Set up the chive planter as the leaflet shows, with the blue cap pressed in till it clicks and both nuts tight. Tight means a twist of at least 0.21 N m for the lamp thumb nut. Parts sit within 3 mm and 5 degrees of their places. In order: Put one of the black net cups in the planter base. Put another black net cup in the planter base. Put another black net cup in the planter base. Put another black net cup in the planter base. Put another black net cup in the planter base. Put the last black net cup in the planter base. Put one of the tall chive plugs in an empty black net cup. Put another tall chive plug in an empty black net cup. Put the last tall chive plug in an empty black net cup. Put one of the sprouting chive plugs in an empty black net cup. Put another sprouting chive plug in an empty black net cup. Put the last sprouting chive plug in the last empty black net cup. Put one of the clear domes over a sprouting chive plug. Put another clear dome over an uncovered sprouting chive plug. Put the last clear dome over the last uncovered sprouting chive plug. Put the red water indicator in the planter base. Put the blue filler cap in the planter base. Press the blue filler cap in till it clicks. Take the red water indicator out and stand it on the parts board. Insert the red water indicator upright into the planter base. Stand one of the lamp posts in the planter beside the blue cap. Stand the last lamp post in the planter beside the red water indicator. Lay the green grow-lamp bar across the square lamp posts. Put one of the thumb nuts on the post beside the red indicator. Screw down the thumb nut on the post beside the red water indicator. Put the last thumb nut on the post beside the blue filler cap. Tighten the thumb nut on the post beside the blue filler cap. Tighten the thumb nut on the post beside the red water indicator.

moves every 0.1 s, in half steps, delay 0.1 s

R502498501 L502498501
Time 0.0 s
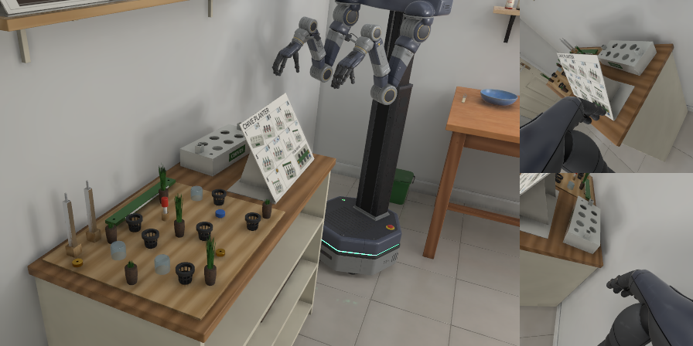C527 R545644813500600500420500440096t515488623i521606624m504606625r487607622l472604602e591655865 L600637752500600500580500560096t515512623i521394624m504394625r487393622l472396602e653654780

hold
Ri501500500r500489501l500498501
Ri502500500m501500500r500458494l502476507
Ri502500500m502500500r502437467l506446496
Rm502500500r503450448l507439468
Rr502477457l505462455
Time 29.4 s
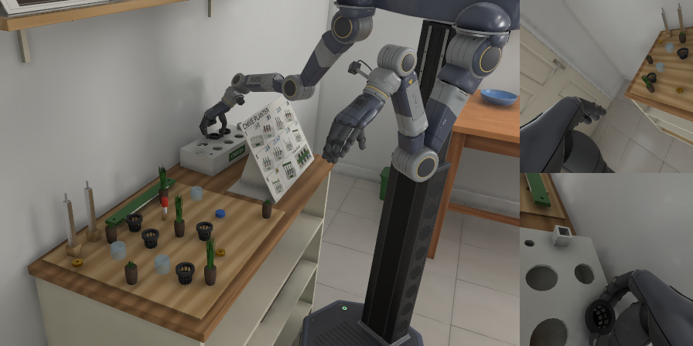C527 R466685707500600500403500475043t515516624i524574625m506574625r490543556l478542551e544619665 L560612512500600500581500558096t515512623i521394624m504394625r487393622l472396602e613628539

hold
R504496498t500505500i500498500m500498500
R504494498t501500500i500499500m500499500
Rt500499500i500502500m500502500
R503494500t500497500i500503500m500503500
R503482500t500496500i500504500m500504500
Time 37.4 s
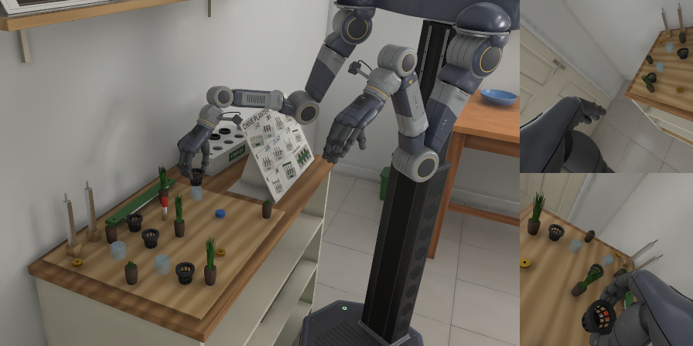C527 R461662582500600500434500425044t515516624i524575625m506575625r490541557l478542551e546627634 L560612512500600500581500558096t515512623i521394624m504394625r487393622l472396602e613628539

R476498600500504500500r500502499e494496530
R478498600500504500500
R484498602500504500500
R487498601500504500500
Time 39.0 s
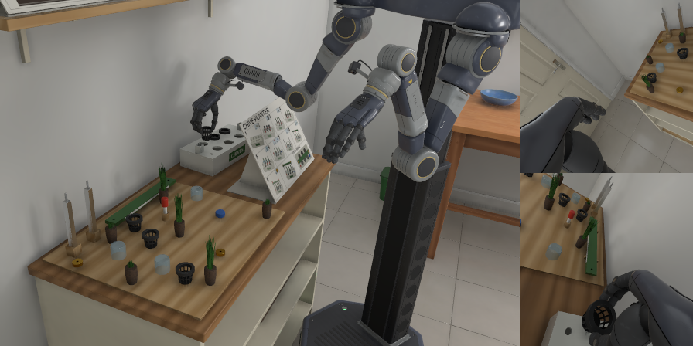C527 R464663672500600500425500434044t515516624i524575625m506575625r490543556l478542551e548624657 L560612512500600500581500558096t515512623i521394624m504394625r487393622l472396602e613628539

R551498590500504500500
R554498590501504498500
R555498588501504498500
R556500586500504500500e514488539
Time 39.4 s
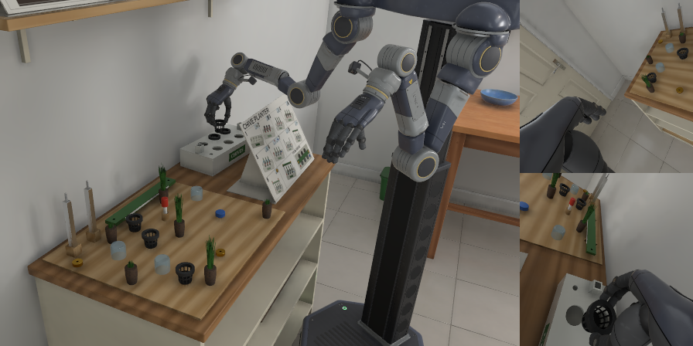C527 R475663692500600500423500436044t515516624i524575625m506575625r490543556l478542551e550622664 L560612512500600500581500558096t515512623i521394624m504394625r487393622l472396602e613628539

R558510585500504500500
R557522582501504498500
R550538567
R535550547500502500500
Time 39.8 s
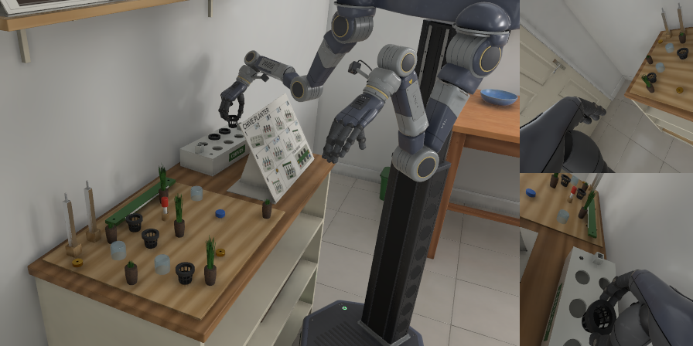C527 R487667711500600500421500438044t515516624i524575625m506575625r490543556l478542551e553619672 L560611512500600500581500558096t515512623i521394624m504394625r487393622l472396602e613628539

R520542527
R510518510502502501500
hold
hold
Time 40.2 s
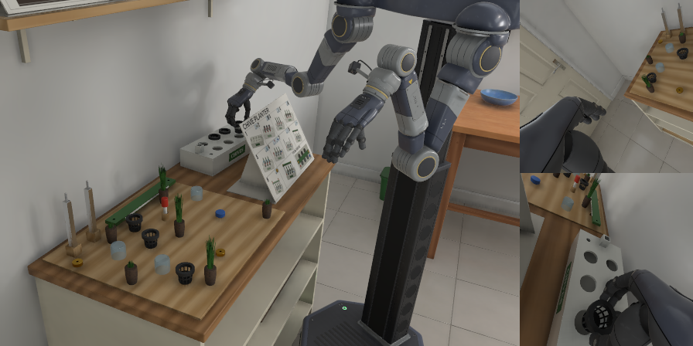C527 R491674716500600500421500439044t515516624i524575625m506575625r490543556l478542551e553618673 L559612512500600500581500558096t515512623i521394624m504394625r487393622l472396602e613628539

hold
hold
R504514498
R506530495
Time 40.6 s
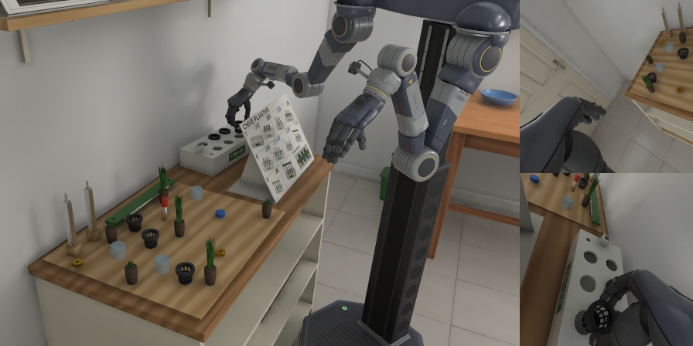C527 R491674716500600500421500439044t515516624i524575625m506575625r490543556l478542551e553618673 L560612512500600500581500558096t515512623i521394624m504394625r487393622l472396602e613628539

R505536493
R502536497
R503532500
R503524500
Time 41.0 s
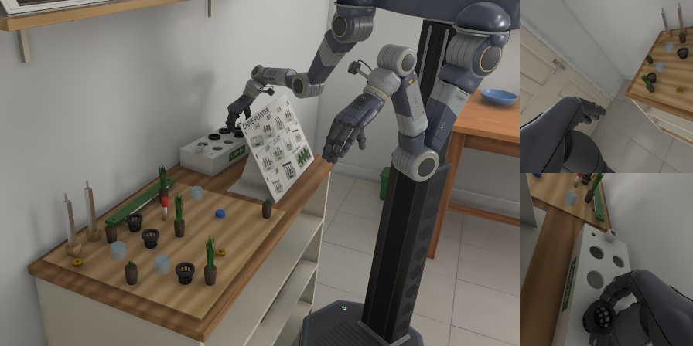C527 R491683715500600500421500439044t515516624i524575625m506575625r490543556l478542551e553618674 L560612512500600500581500558096t515512623i521394624m504394625r487393622l472396602e613628539

R503512500
hold
hold
hold
hold
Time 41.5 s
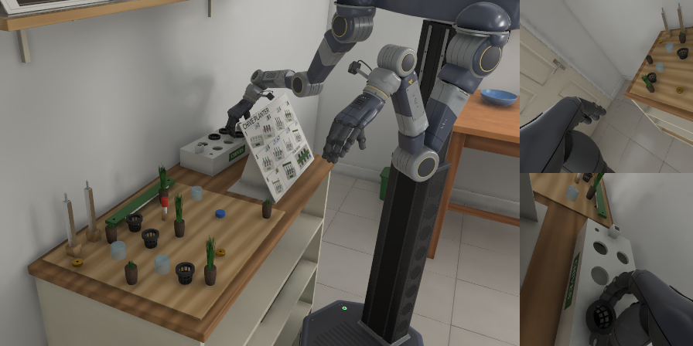C527 R491685715500600500421500439044t515516624i524575625m506575625r490543556l478542551e553618674 L560612512500600500581500558096t515512623i521394624m504394625r487393622l472396602e613628539

hold
R503496500
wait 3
Rt500505500i500498500m500498500
R503496500t501500500i500499500m500499500
R503494500t500499500i500502500m500502500
R504492498t500497500i500503500m500503500
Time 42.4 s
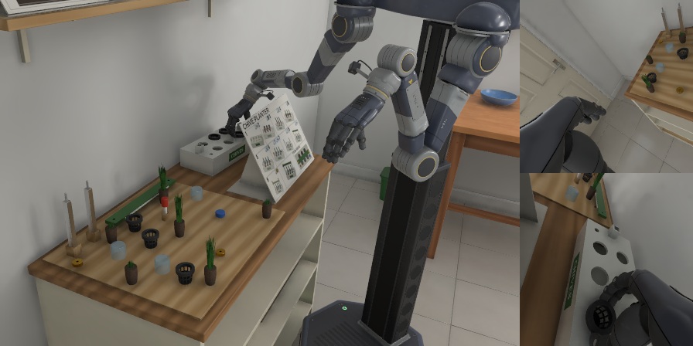C527 R491685715500600500421500439045t515515624i524575625m507575626r490543556l478542551e553618674 L560612512500600500581500558096t515512623i521394624m504394625r487393622l472396602e613628539

R506484499t500497500i500504500m500504500
R504472498t500495500i500506500m500506500r500499502l500499501
R499456487500504500500t500497500m500505500r500497503l501497503
R494446471500506500500r500498506l500499504
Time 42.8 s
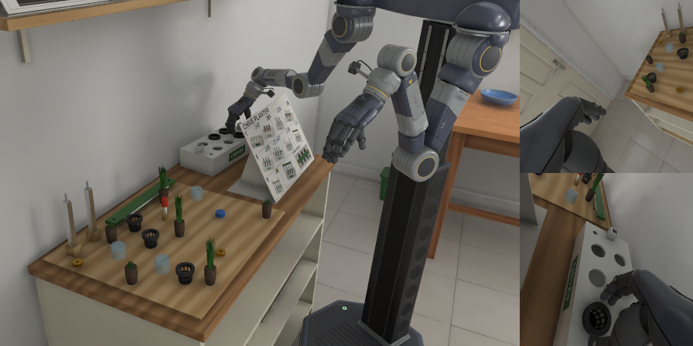C527 R491680715500600500420500440055t515511624i524581625m507581625r490542557l478541551e554620671 L560612512500600500581500558096t515512623i521394624m504394625r487393622l472396602e613628539

R487450446500508500500r500499504l500499503
R479460422500510500500i500501500l500499506
R474474408498510499500r500500502
R472488404498510499500l501500504
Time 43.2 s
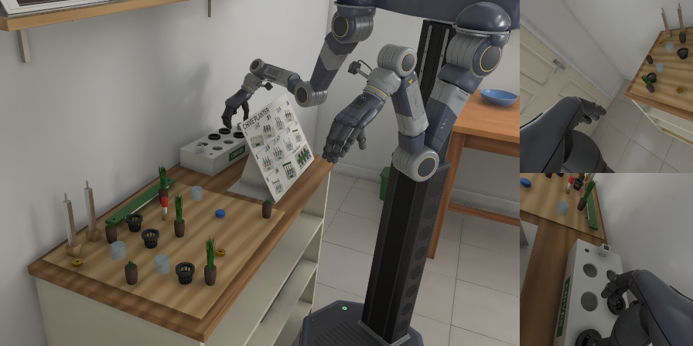C527 R487670701500600501416500445058t515510624i524583625m507583625r490541561l478539557e557626660 L560612512500600500581500558096t515512623i521394624m504394625r487393622l472396602e613628539

R473496403499512502500r500500502
R473500403499512502500r500500502
R473500403500510500500r500500502
R473498403500510500500r500500502
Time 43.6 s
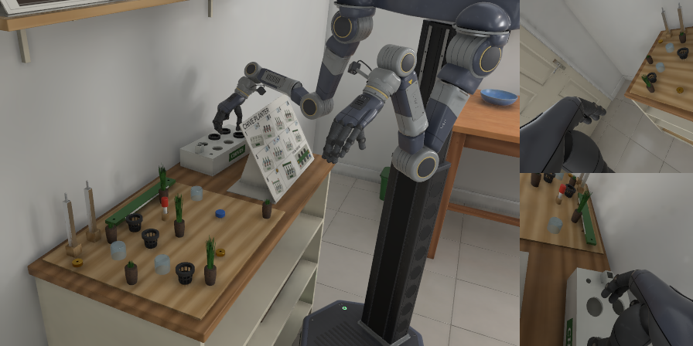C527 R480670679500600500412500453058t515510624i524583625m507583625r490541564l479539560e562631648 L560612512500600500581500558096t515512623i521394624m504394625r487393622l472396602e613628539

R473498403499510502500
R473498403499510502500
R473498403500512500500
R473498403500512500500
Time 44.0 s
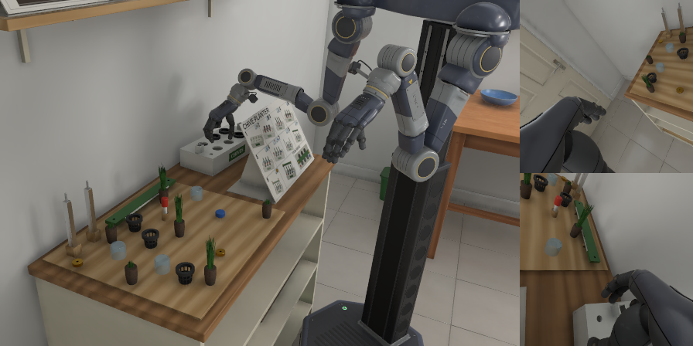C527 R474670658500600500408500460058t515510624i524583625m507583625r490540566l479539560e566633642 L560612512500600500581500558096t515512623i521394624m504394625r487393622l472396602e613628539

R473498403499510502500
R473498403499510502500
R473498403499512502500
R474502408500510500500
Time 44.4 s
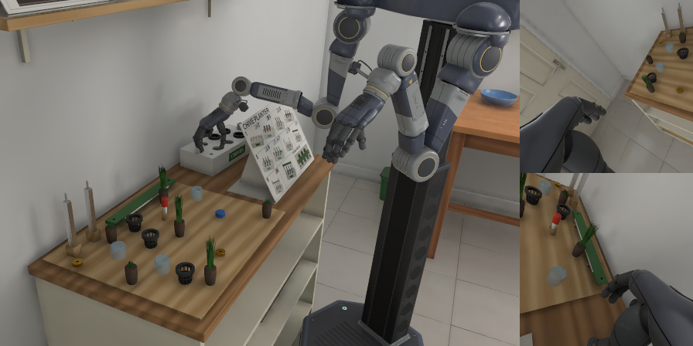C527 R467670636500600500405500468058t515510624i524583625m507583625r490540566l479539560e566633640 L560612512500600500581500558096t515512623i521394624m504394625r487393622l472396602e613628539

R480514427500508500500
R487522449499508502500
R494516474e495500504
hold
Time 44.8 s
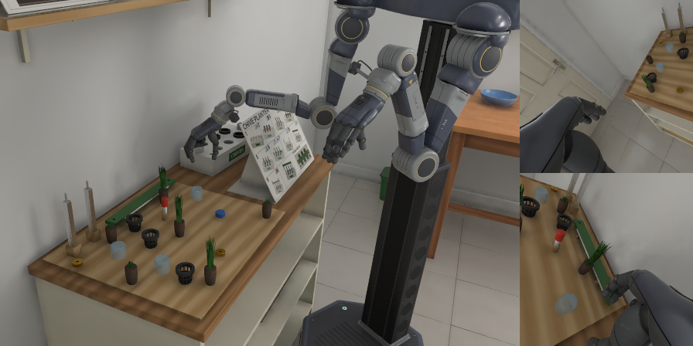C527 R463673621500600500403500474058t515510624i524583625m507583625r490540566l479539560e564632639 L560612512500600500581500558096t515512623i521394624m504394625r487393622l472396602e613628539

hold
hold
R503498500
hold
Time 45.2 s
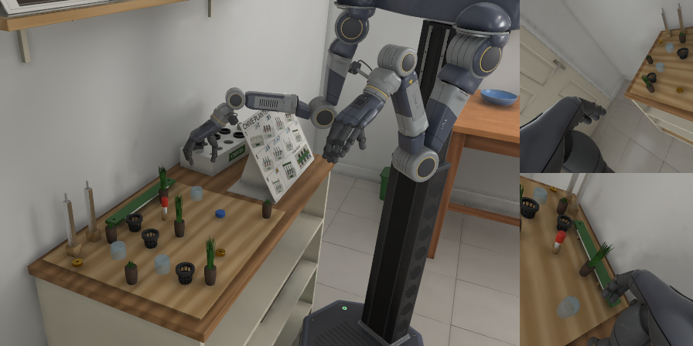C527 R463673621500600499403500474058t515510624i524583625m507583625r490540566l479539560e564633639 L560612512500600500581500558096t515512623i521394624m504394625r487393622l472396602e613628539

B502501500
B509505500
B519511500
B529517500
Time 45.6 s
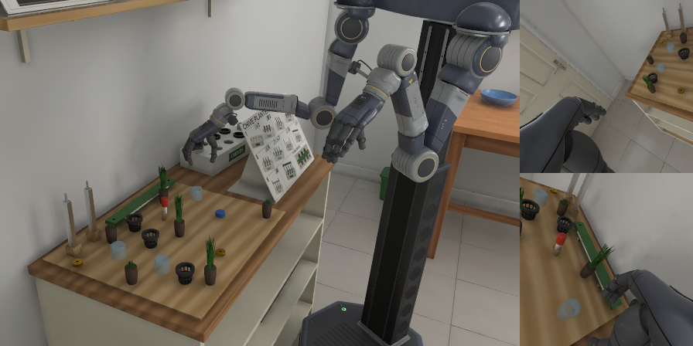C527 R461673618500600499403500474058t515510624i524583625m507583625r490540566l479539560e562632635 L558611510500600499581501558096t515512623i521394624m504394625r487393622l472396602e611628535

R498500489503500500500 B538521500
B544525501
B549528501
B551529500
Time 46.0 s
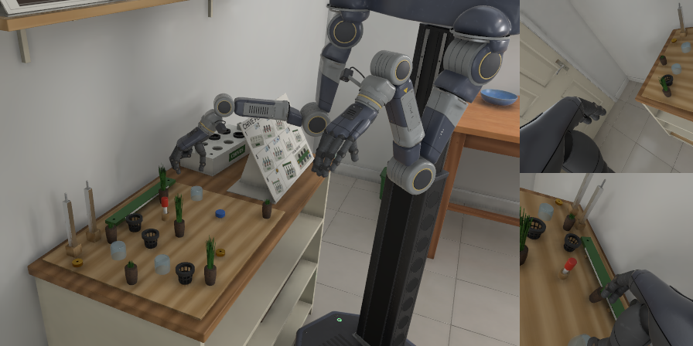C527 R452673596500600500403500474058t515510624i524583625m507583625r490540566l479539560e552632615 L549612488500600500581500558096t515512623i521394624m504394625r487393622l472396602e602628515

B551529500
B549528501
B546526501
B540522500
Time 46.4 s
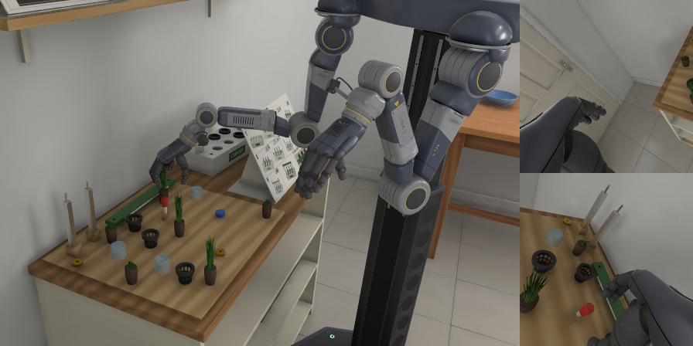C527 R441673573500600500404500474058t515510624i524583625m507583625r490540566l479539560e542633592 L538612465500600500581500558096t515512623i521394624m504394625r487393622l472396602e592628492

B533518500
B524514500
B514508500
hold
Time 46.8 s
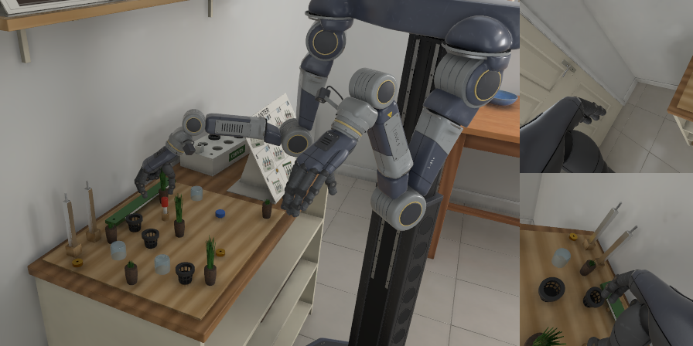C527 R435673561500600500403500474058t515510624i524583625m507583625r490540566l479539560e537633580 L533612452500600500581500558096t515512623i521394624m504394625r487393622l472396602e587628480

hold
hold
hold
hold
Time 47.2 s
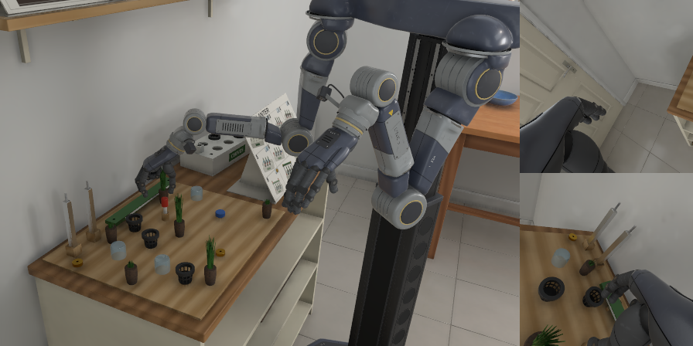C527 R436673563500600500403500474058t515510624i524583625m507583625r490540566l479539560e537633581 L534611455500600500581500558096t515512623i521394624m504394625r487393622l472396602e587628480

hold
hold
hold
hold
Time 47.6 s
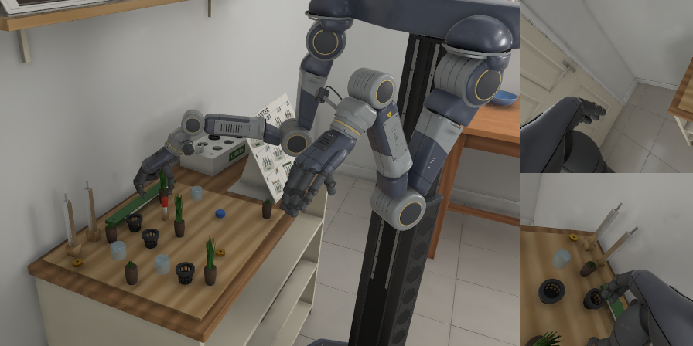C527 R435673561500600500404500474058t515510624i524583625m507583625r490540566l479539560e537632581 L533612453500600500581500558096t515512623i521394624m504394625r487393622l472396602e586628480

hold
R475502497500490500500
R445508491500480500500
R431522490500476500500
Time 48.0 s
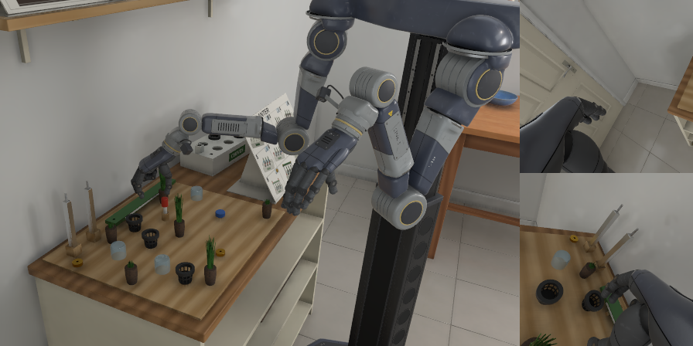C527 R430674561500600500406500467058t515510624i524583625m507583625r490540566l479539560e530631582 L533611453500600500581500558096t515512623i521394624m504394625r487393622l472396602e587628480

R433536491500474500500
R453540494499476502500
R477538498500482503500
R496522499
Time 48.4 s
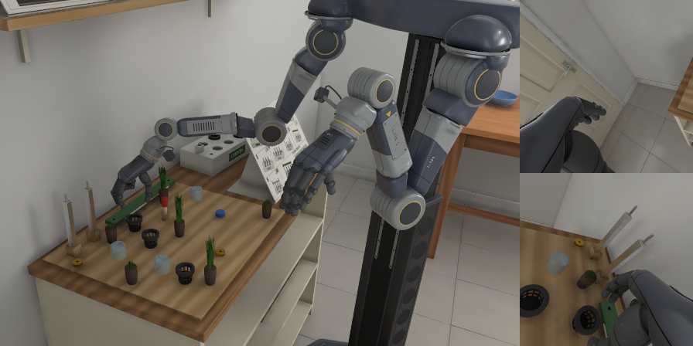C527 R418683560501600500413501451058t515510624i524583625m507583625r490541566l479539560e517625583 L533612453500600500581500558096t515512623i521394624m504394625r487393622l472396602e586628480

R503504500499498502500
hold
hold
hold
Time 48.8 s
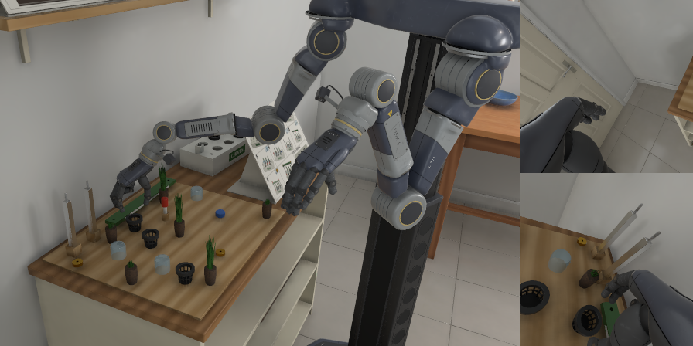C527 R418684560500600500413500450058t515510624i524583625m507583625r490541566l479539560e516625583 L533612453500600500581500558096t515512623i521394624m504394625r487393622l472396602e587628480

hold
R501500498
hold
hold
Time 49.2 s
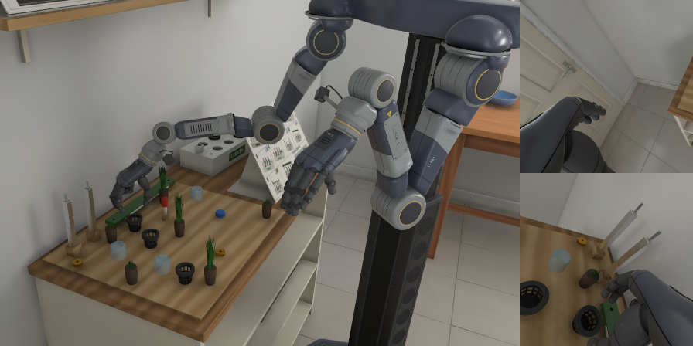C527 R418684559500600500413500450058t515510624i524583625m507583625r490541566l479539560e516625583 L533612453500600500581500558096t515512623i521394624m504394625r487393622l472396602e587628480

hold
R504520498
R502542497
R501546498
R501536498
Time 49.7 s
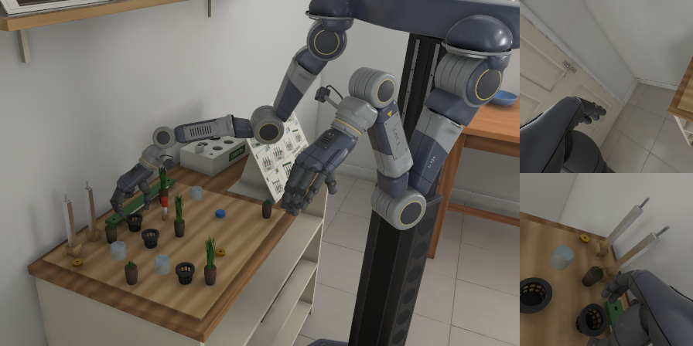C527 R418691559500600500413500450058t515510624i524583625m507583625r490541566l479539560e515624583 L533612453500600500581500558096t515512623i521394624m504394625r487393622l472396602e587628480

R503520500
hold
hold
hold
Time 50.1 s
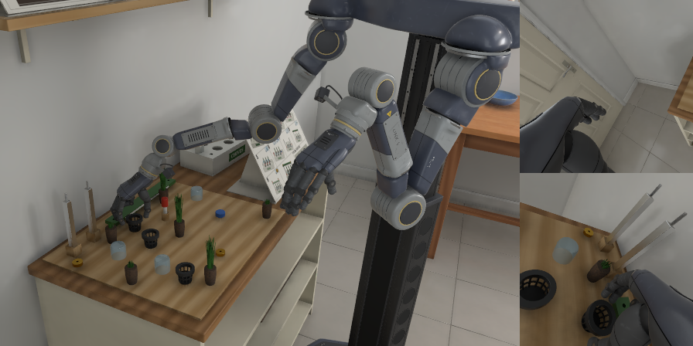C527 R418695559500600500413500450058t515510624i524583625m507583625r490541566l479539560e514624582 L533612453500600500581500558096t515512623i521394624m504394625r487393622l472396602e587628480

R503498500
hold
Rt500505500i500495500m500495500
hold
Rt500505500i500495500m500495500
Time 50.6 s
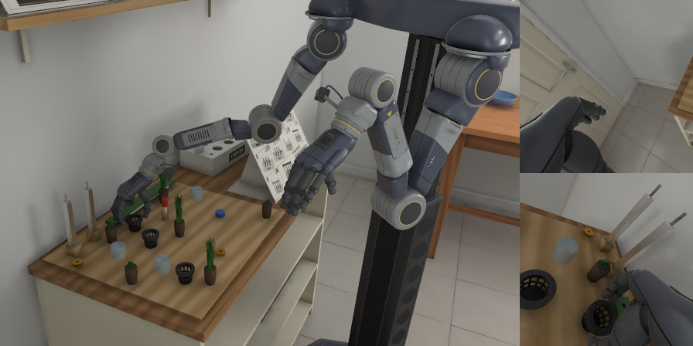C527 R418695559500600500413500450051t515513624i524580625m507579626r490541566l479539560e514624582 L533612453500600500581500558096t515512623i521394624m504394625r487393622l472396602e587628480

Rt500504500i500495500m500495500
Rt500504500i500495500m500495500
Rt500499500i500495500m500495500
Rt500502500i500499500m500499500
